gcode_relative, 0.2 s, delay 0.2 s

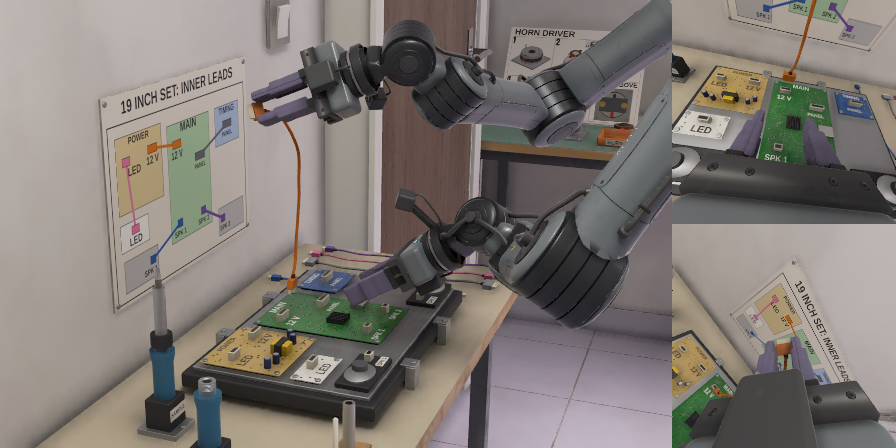R 647 70 380, 92 10 -38, 38 -37 85, 23. L 521 22 116, 84 -7 -53, -8 -100 0, 54. Base. Camera 169 1344 645, 27 -91 -30, -96 -28 0

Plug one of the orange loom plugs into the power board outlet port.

T1 G91 G1 X0.6 Y4.4 Z0.7 A0.0 B0.0 C0.0 S0.0
